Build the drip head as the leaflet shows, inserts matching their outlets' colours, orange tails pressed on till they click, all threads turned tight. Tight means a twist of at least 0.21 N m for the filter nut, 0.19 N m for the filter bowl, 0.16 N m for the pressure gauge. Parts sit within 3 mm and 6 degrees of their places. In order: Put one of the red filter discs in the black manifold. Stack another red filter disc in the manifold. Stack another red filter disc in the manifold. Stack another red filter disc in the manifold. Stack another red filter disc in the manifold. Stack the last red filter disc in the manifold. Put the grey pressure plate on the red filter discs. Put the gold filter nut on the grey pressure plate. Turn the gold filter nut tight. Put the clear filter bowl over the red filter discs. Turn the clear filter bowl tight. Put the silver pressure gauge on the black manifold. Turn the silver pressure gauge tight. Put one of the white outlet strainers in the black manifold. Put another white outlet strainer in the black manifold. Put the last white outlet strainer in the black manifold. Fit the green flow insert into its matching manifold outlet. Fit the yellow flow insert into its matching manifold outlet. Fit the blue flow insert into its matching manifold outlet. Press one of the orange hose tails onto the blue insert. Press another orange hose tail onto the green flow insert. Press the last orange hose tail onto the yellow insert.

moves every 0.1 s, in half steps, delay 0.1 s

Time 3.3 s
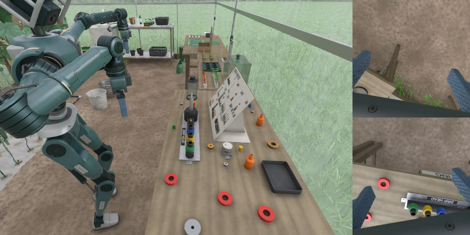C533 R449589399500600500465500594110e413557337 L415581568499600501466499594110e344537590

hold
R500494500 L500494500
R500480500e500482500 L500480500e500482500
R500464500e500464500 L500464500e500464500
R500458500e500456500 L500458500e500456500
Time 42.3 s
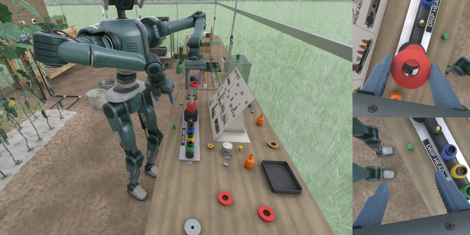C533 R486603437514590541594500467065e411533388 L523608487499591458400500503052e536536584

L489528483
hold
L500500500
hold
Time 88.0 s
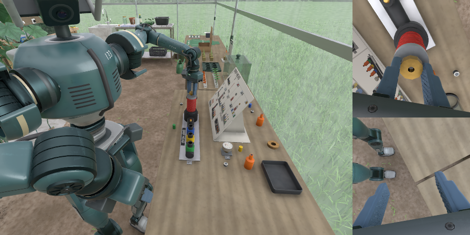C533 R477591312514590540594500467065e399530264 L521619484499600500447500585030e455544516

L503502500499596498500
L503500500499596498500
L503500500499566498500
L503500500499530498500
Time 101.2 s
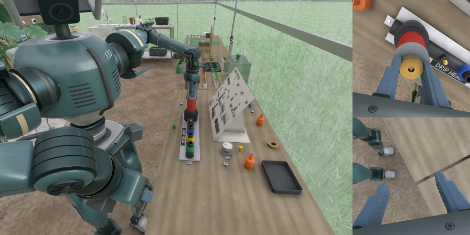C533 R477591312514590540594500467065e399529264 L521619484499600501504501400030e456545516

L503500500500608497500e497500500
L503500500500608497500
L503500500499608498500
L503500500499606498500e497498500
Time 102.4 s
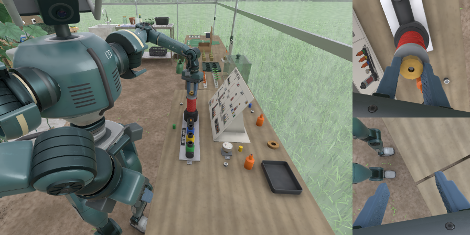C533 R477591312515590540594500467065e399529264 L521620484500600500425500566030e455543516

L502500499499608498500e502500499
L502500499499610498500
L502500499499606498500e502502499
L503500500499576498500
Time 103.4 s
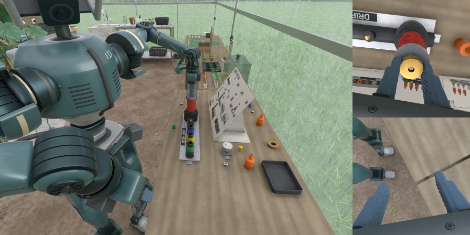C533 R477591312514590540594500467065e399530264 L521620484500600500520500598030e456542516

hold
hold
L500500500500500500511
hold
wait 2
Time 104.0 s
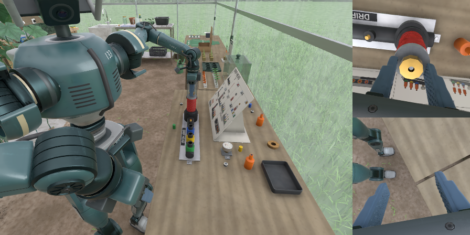C533 R477591312514590540594500467065e399530264 L521620484500600500520500598041e456542516

L500500500500474500500
L501500502499430498500
L501500502500402500500e500504500
L500500500498394501500
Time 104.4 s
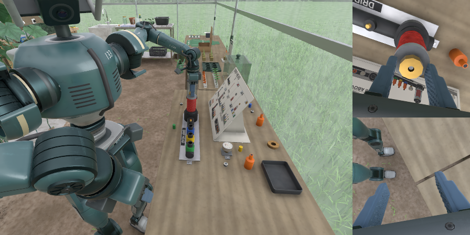C533 R477591312514590540594500467065e399530264 L521620485500600500476500597041e456542516

L502500499500394500500e498504501
L500500500500392500500
L500500500498394501500e500504500
L500500500498392501500
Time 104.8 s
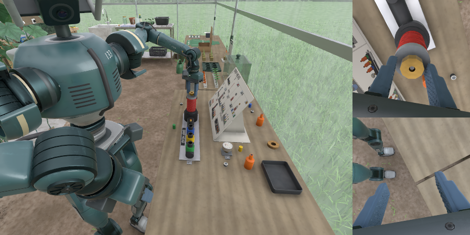C533 R477591312514590540594500467065e399530264 L521620484500600500420500559041e456543516

L500500500500390500500e500504500
L500500500500392500500
L500500500500392500500e500504500
L500500500501392502500
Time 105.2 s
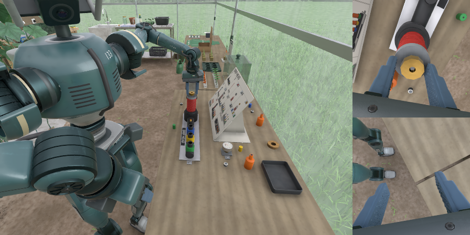C533 R477591312514590540594500467065e399530264 L521620485500600500404500473041e456543516

L500500500498392501500
L500500500498392501500e498504501
L498500501500394500500
L500500500500394500500e500504500
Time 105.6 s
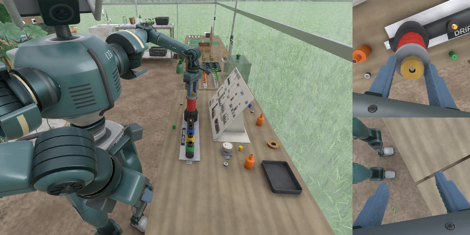C533 R477591312515590540594500467065e399530264 L521620485500600500454500411041e456544516

L500500500500394500500
L500500500501392502500e498504501
L499500498500392503500
L502500499500392500500
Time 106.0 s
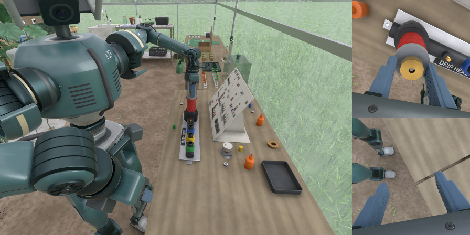C533 R477591312514590540594500467065e399530264 L521620484499600500532500405041e456544516

L500500500500392500500e496504501
L500500500500392500500
L500500500500394500500
L500500500498392501500e502504499
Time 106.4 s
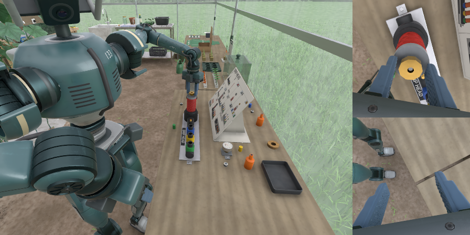C533 R477591312514590540594500467065e399530264 L521620485500600500586500448041e455545516

L500500500498392501500
L500500500500390500500e496506501
L500500500501392502500
L500500500500394503500e498504501
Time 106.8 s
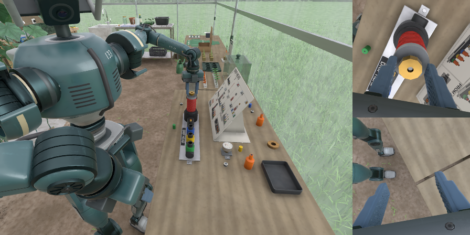C533 R477590312515590540594500467065e399530264 L521619484500600499596500527041e455545516

L500500500498418501500
L500500500500460500500
hold
hold
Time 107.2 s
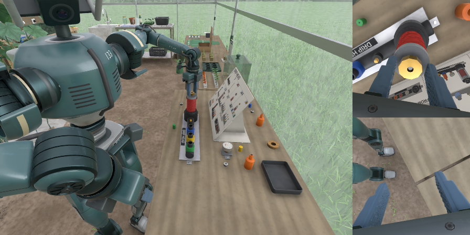C533 R477591312514590540594500467065e399530264 L521620484500600499573501568041e455545516

L500500500500500500479
hold
hold
hold
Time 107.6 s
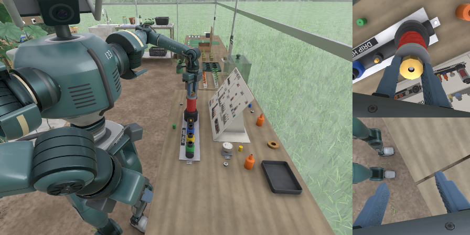C533 R477591312514590540594500467065e399530264 L521620484500600499573501568030e455545516

L501500502500524500500
L501500502500568500500
L501500502500598497500e502500499
L501500502500608497500
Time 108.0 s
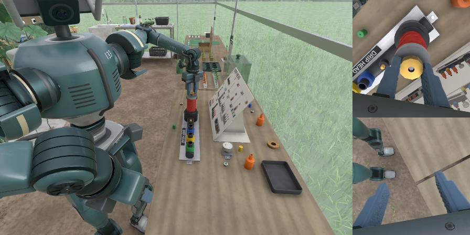C533 R477591312514590540594500467065e399530264 L521620484499600499591501541030e455545516

L501500502500608497500e502502499
L501500502500608497500
L501500502500608497500e502500499
L501500502500610497500
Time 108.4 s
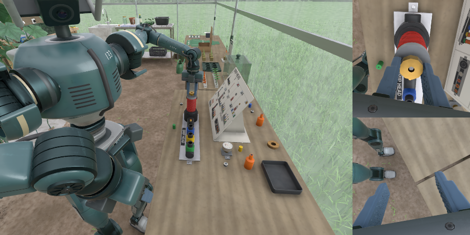C533 R477591312514590541594500467065e399530264 L521620484498600500589501454030e456545516

L501500502500610497500e497500500
L503500500499608498500
L504500502497608497500
L504500502497610497500e496500501
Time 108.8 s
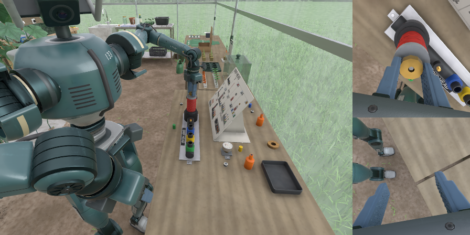C533 R477591312514590540594500467065e399530264 L521620484498600500538501407030e456544516

L503500500497608497500
L503500500497608497500
L503500500499608498500e497500500
L503500500499606498500
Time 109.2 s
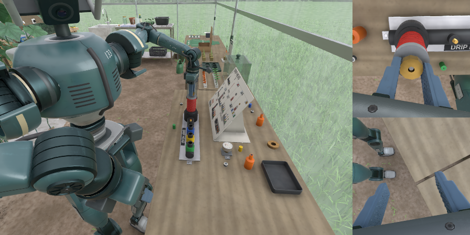C533 R477591312514590540594500467065e399530264 L521620484499600501450500414030e456543516

L503500500499608498500
L503500500499610498500e496500501
L503500500499608498500
L503500500499606498500
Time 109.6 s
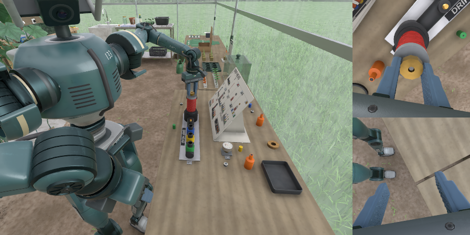C533 R477591312514590540594500467065e399530264 L521620484499600501406500467030e456543516

L503500500499608498500e497500500
L503500500499608498500
L503500500499608498500e497500500
L503500500499608498500
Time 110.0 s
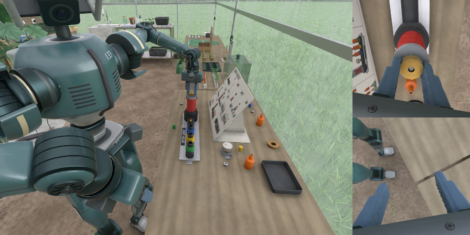C533 R477591312514590540594500467065e399530264 L521620484500600501416500554030e456543516

L503500500497608500500e500500500
L503500500497608500500
L503500500499608498500e500500500
L503500500499608498500
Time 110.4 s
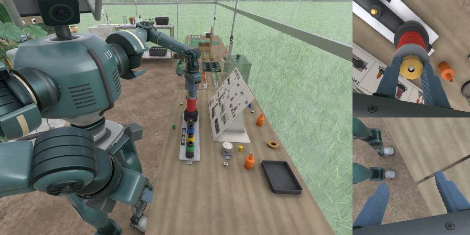C533 R477591312514590540594500467065e399530264 L521620484500600500471500596030e456542516

L503500500499584498500
L501500502499542498500
hold
hold
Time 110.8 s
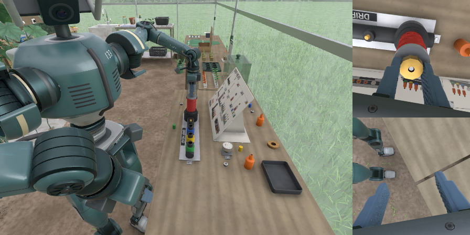C533 R477591312514590541594500467065e399530264 L521620484500600500520500598030e456542515

L501500502499498498511
hold
hold
hold
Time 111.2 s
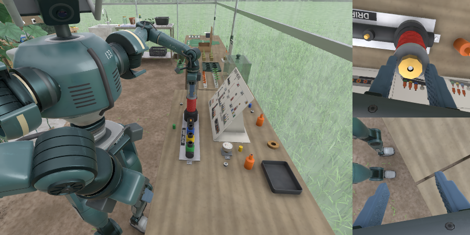C533 R477591312514590540594500467065e399530264 L521620485500600500519500598041e456541515

L500500497500492500500e498510501
L502500499500456500500
L500500500500416500500
L500500500500396500500e500500500
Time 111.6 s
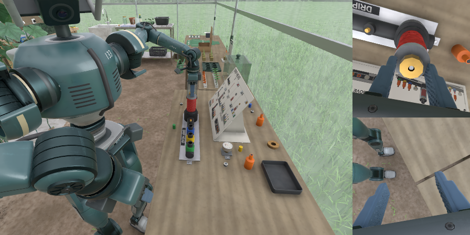C533 R477591312514590540594500467065e399530264 L521620484500600500487500599041e456542516

L500500500500392500500
L500500500500392500500e500504500
L500500500500394500500
L500500500500392500500e498504501
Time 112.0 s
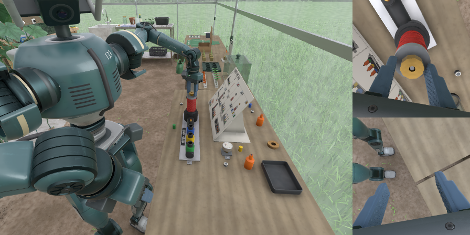C533 R477591312514590540594500467065e399530264 L521620484500600500426500567041e456543516

L498500501500392500500
L498500501500392500500
L500500500500392500500e498504501
L500500500500394500500
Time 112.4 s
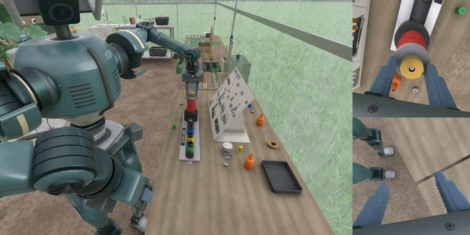C533 R477591312514590540594500467065e399530264 L521620485500600501402500482041e456543516

L500500500500394500500e498506501
L500500500500392500500
L500500500500392500500
L500500500500392500500e500504500
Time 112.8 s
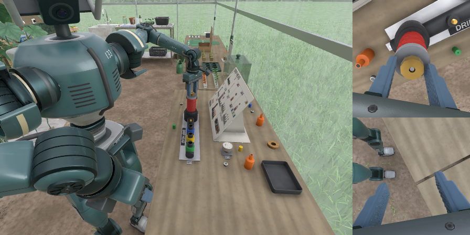C533 R477591312514590540594500467065e399529264 L521620485499600501444500417041e456543516

L500500500500392500500
L500500500500394500500e500506500
L500500500500392500500
L500500500500392500500e500504500
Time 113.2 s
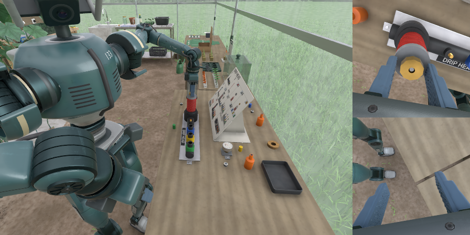C533 R477591312514590540594500467065e399530264 L521620485499600500522501403041e456544516

L500500500500394500500
L500500500500394500500e496504501
L499500498498392501500
L499500498498392501500
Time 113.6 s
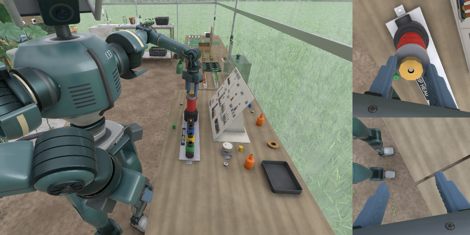C533 R477591312514590540594500467065e399530264 L521620485499600500580501440041e456545516

L500500500501392502500e500506500
L502500499501392502500
L502500499500392500500
L500500500500392500500e496502501
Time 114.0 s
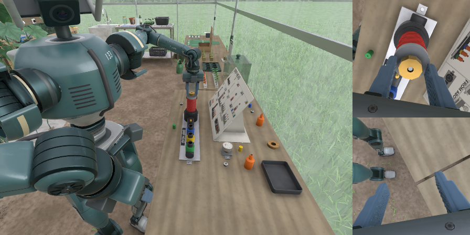C533 R477591312514590540594500467065e399530264 L521620484499600499596501526041e456545516

L500500500500400500500
L500502500500438500500
hold
hold
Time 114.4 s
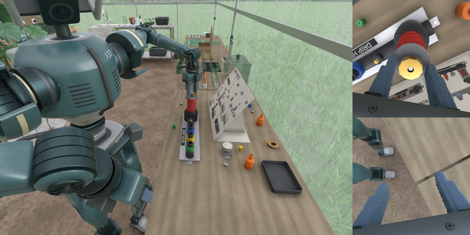C533 R477591312514590540594500467065e399530264 L521620484500600499573501568041e455545516

L500498500500500500479
hold
hold
hold
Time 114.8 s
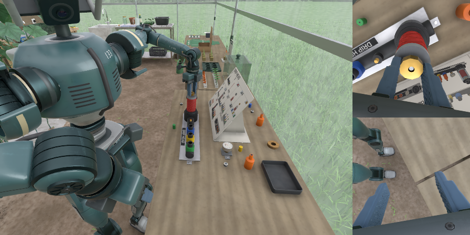C533 R477591312514590540594500467065e399530264 L521620484500600499573501568030e455545516

L501500502500508500500
L501500502500546500500e500506500
L501500502500584500500
L501500502500604500500
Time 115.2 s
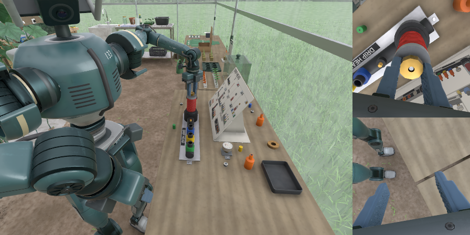C533 R477591312514590540594500467065e399530264 L521620484499600499591501541030e455546516

L501500502500608500500e503496500
L501500502500608500500
L501500502499608498500e500500500
L501500502499610498500
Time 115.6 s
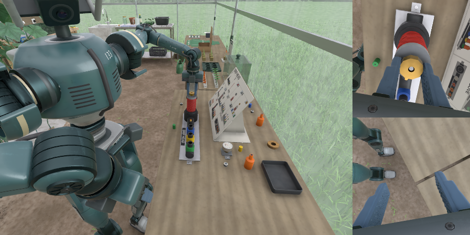C533 R477591312514590540594500467065e399530264 L521620484498600500593501464030e456545516

L501500502499610498500e500500500
L503500503499608498500
L503500503499608498500e500498500
L503500503499610498500
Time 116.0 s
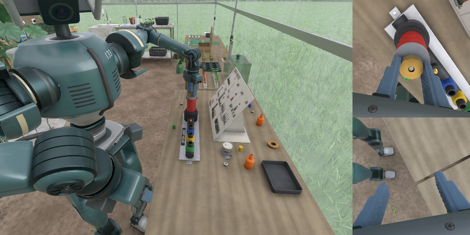C533 R477591312514590541594500467065e399529264 L521620484498600500537501407030e456544516

L504500502499608498500e500500500
L504500502499608498500
L504500502499610498500e496500501
L504500502499610498500
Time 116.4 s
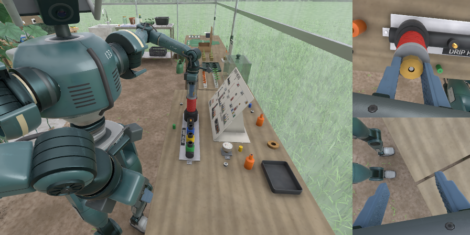C533 R477591312514590541594500467065e399530264 L521620484498600501459501409030e457544516

L503500500499608498500e497500500
L503500500497608500500
L503500500497610500500
L503500500497608500500e497500500
